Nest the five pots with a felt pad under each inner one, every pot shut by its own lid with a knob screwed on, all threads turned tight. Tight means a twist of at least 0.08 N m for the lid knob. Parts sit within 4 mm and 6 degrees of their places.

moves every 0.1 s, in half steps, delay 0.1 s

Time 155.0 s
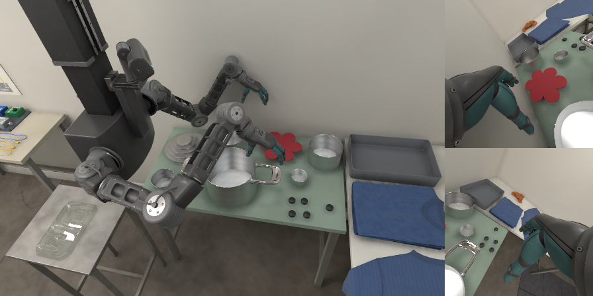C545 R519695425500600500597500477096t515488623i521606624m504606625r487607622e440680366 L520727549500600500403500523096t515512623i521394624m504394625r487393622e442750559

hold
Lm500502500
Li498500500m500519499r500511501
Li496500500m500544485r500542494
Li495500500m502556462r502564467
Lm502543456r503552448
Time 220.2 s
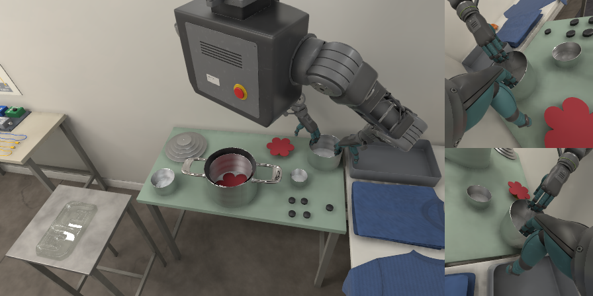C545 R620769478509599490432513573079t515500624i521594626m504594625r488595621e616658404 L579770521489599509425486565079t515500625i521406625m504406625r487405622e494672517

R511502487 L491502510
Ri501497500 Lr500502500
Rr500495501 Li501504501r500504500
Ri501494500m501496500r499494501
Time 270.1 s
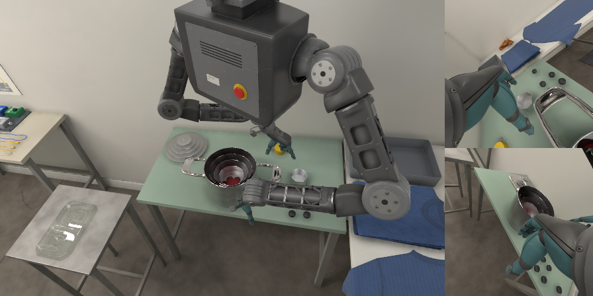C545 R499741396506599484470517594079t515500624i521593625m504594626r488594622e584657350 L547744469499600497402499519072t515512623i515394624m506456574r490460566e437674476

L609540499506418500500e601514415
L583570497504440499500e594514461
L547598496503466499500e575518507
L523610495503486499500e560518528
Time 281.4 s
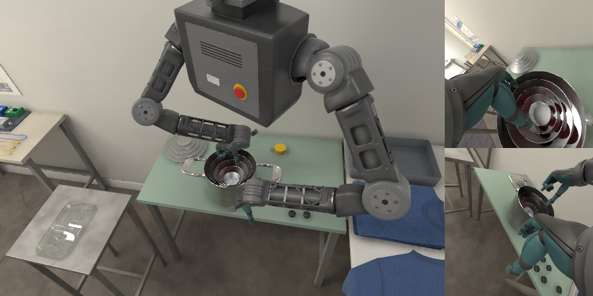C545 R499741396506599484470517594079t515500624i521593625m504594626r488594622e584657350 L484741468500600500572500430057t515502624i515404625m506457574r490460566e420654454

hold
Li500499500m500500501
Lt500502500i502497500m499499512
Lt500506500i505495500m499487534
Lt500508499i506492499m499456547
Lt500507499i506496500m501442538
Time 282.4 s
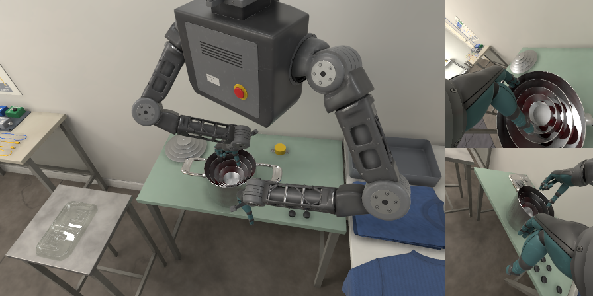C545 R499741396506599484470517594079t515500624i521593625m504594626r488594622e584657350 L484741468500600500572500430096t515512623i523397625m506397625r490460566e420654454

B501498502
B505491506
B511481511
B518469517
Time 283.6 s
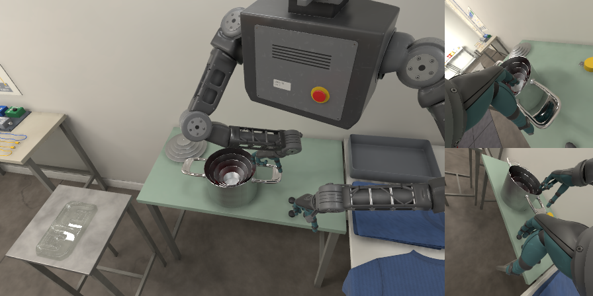C545 R559741383509599485453517587079t515500624i521593625m504594626r488594622e651657353 L531741450500600500583500445096t515512623i523398625m506393625r490460566e470654424

B518449527
B515457522
B510468517
B506479511
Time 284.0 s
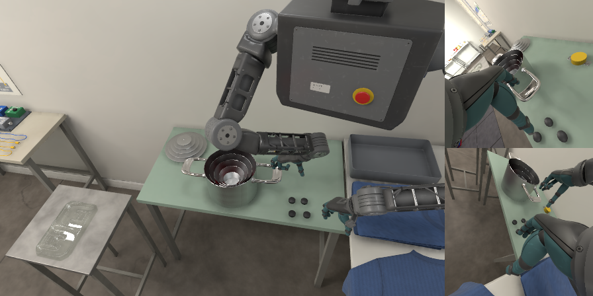C545 R580741378510599486447517583079t515500624i521593625m504594626r488594622e674657355 L548741443500600500587500451096t515512623i523398625m506393625r490460566e489654414

B502491505
hold
hold
hold
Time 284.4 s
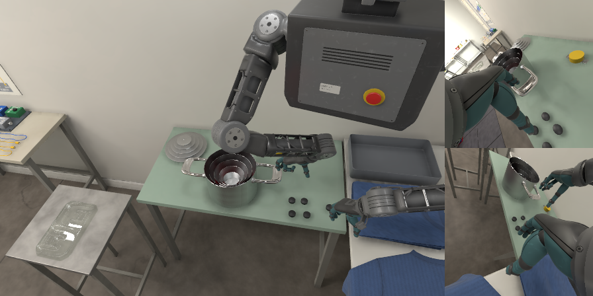C545 R582741377510599486447517583079t515500624i521593625m504594626r488594622e677657355 L549741442500600500587500451096t515512623i523398625m506393625r490460566e491654412

hold
hold
hold
L511516493500522500500t500495501i501504500m500506500
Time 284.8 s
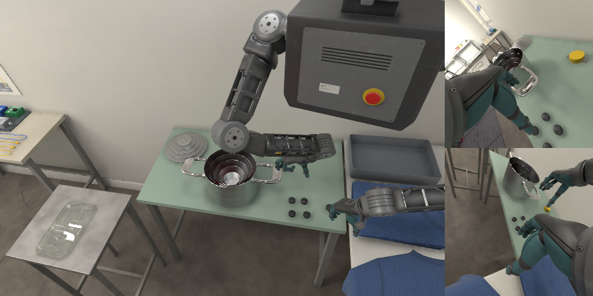C545 R582741377510599486447517583079t515500624i521593625m504594626r488594622e677657355 L549741443500600500587500451096t515512623i523398625m506393625r490460566e491654412

L521538486500542500500t500489501i501510500m500512500
L519568485502540501500t500486501m500512500
L513588492503524499500t500487500m500512500
L508600496501512498500t500488500i500507499m500512500
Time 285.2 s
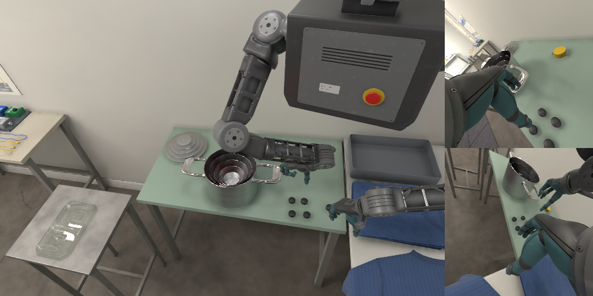C545 R582741377510599486447517583079t515500624i521593625m504594626r488594622e677657355 L553752440500600501574501433076t515498624i524408626m506406625r490460566e493659417

L503604499t500488500i500511500m500512500e541538524
L501604498t500494500i500511500m500511500e546538525
L501598498t500496500i500504500m500505500e550536522
L501582498t500497500i500504500m500504500e545530517
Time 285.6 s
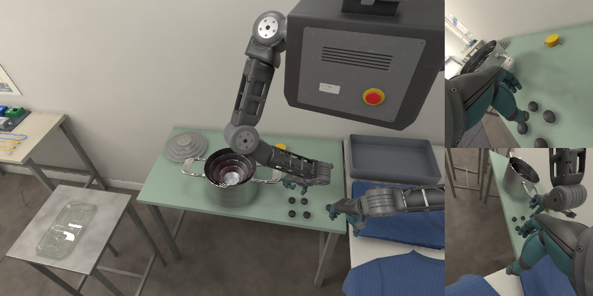C545 R582741377510599486447517583079t515500624i521593625m504594626r488594622e677657355 L553773440500600501572500431054t515488624i524419626m506420626r490460566e502666421

L501562498t500496500i500502500
L500534500t500498500
L500512500t500496500i500502500m500503500
Lt500501500i500501500m501500500
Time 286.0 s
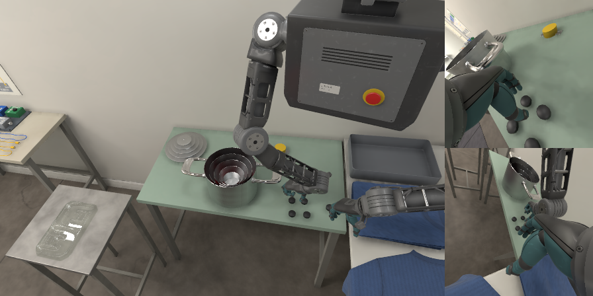C545 R583741377510599486447517583079t515500624i521593625m504594626r488594622e677657355 L553782440500600500572500431048t515485624i524421626m506422626r490460566e507670423

Lt500501500
hold
Lm500499500
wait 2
L494520504
L489540509500502500500
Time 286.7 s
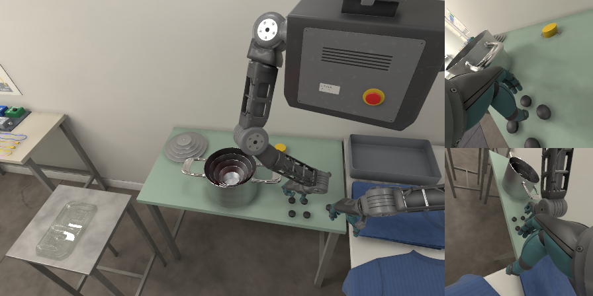C545 R582741377510599486447517583079t515500624i521593625m504594626r488594622e677657355 L553782440500600500572500431049t515485624i524422626m507421626r490460566e508670424

L487548513
L489542509
L494532504
L497522501
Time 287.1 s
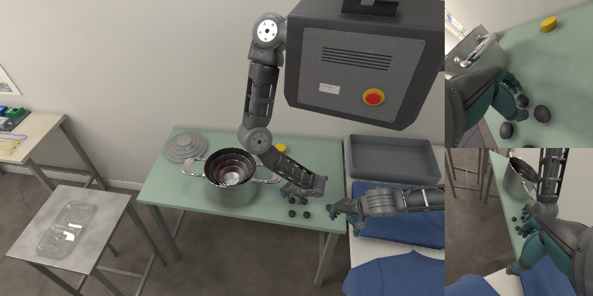C545 R583741377510599486447517583079t515500624i521593625m504594626r488594622e677657355 L550790442500600500572500430049t515485624i524422626m507421626r490460566e512673427

L500512500
L501510498498500499500i500499500
hold
hold
L503502499t500495500i500505500m500504500
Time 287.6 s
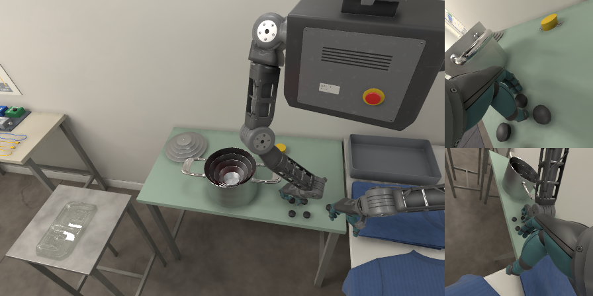C545 R582741377510599486447517583079t515500624i521593625m504594626r488594622e677657355 L550791443499600501572501431049t515485624i524422625m506421625r490460566e513673427

L503496499t500489500i500511500m500510500
L503494499t500488500i500512500m500512500
Lt500489500i500512500m500511500
Lt500490500i500510500m500511500
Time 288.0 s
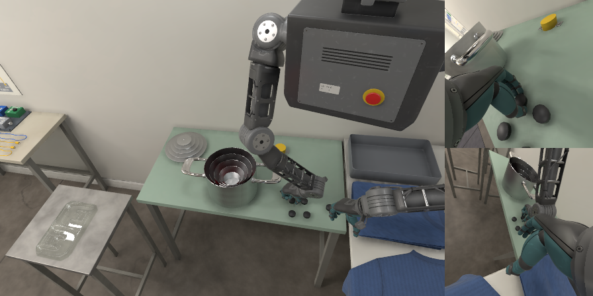C545 R583741377510599486447517583079t515500624i521593625m504594626r488594622e677657355 L551791442500600500572500430027t515475625i524433625m506432625r490460566e512673426

Lt500500499i499500500m499500500
Lt501490497i499502498m500503498r500500499
Lt502480493i498506497m500507496r500500497
Lt503474491i499511496m500511495
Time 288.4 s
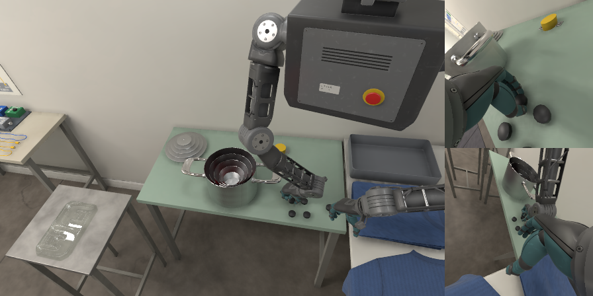C545 R583741377510599486447517583079t515500624i521593625m504594626r488594622e677657355 L550791442500600500572500430025t515473624i524434625m506433625r490460565e512672426

Lt502476492r500500497
Li498513496m499512495r500500497
hold
Lr500500497
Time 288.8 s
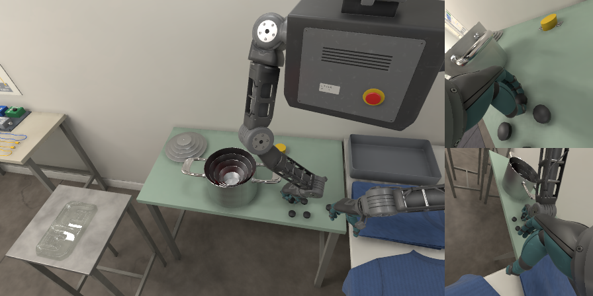C545 R582741377510599486447517583079t515500624i521593625m504594626r488594622e677657355 L551791442500600500572500430023t515472624i524435625m506434625r490460561e512672426

Lr500499497
hold
L500486500
L500462500r500499498
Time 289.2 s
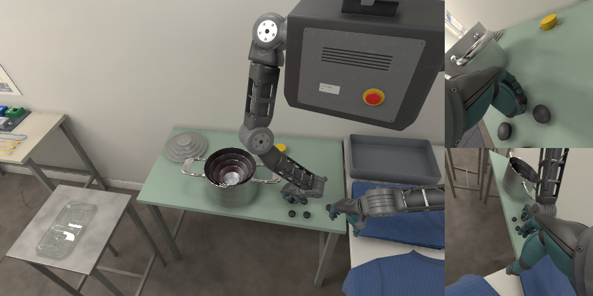C545 R583741377510599486447517583079t515500624i521593625m504594626r488594622e677657355 L551790442500600500572500430023t515472624i523435625m506434625r490459558e512672426

L498432499
L497410501e439468480
L499396502r500499499e438464482
L499392502e442464484
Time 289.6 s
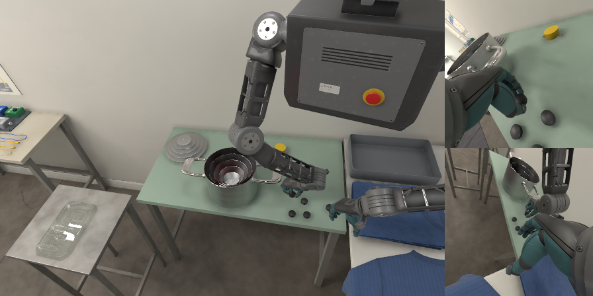C545 R582741377510599486447517583079t515500624i521593625m504594626r488594622e677657355 L551773442500600500572500430023t515472624i523435625m506434625r490458556e500666422

L500392500
L497394501
L499392502
L499390502e462464488
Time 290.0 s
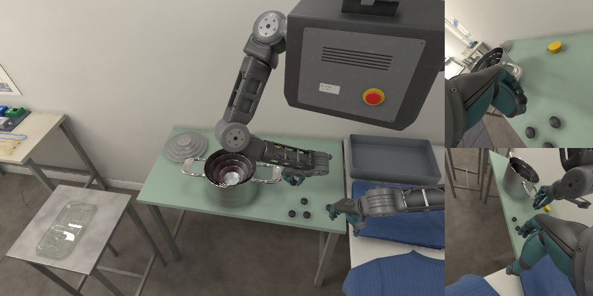C545 R582741377510599486447517583079t515500624i521593625m504594626r488594622e677657355 L551752442500600500572500430023t515472624i523435625m506434625r490457556e490658418

L499388502e465466491
L499386502e468466490
L499396502e475470488
L499416502e482476492
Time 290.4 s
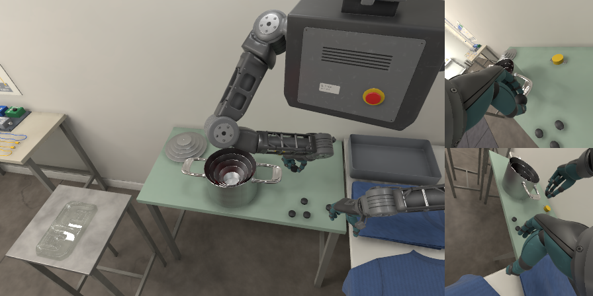C545 R582741377510599486447517583079t515500624i521593625m504594626r488594622e677657355 L551730442500600500572500430023t515472624i523435625m506434625r490457556e484651416

L500446500e491486495
L500476500
hold
hold
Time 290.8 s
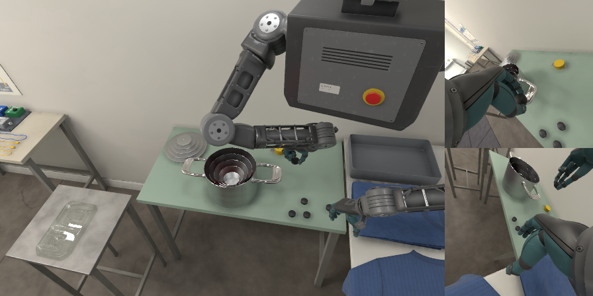C545 R582741377510599486447517583079t515500624i521593625m504594626r488594622e677657355 L551723442500600500572500430023t515472624i523435625m506434625r490457556e482649416

L500500500
hold
B499504500
B497513500
B494526500
B490539500
